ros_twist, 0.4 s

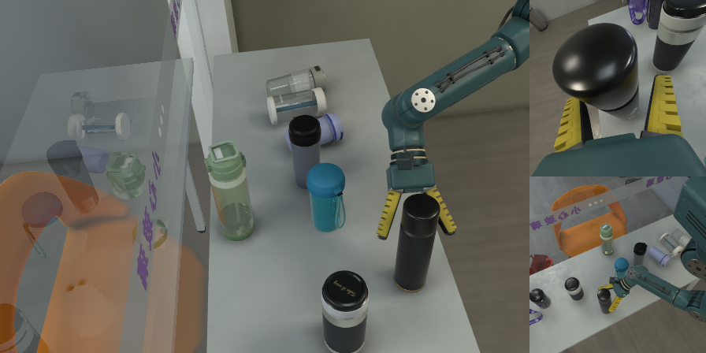R 190 231 891, 3 79 -61, 100 -4 0, 92. Camera 423 845 1705, 3 -70 -71, -99 5 -9

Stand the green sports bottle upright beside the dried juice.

twist: {linear: {x: 0.006, y: -0.059, z: 0.040}, angular: {x: 0.00, y: 0.00, z: 0.00}}
gripper: {position: 0.092}
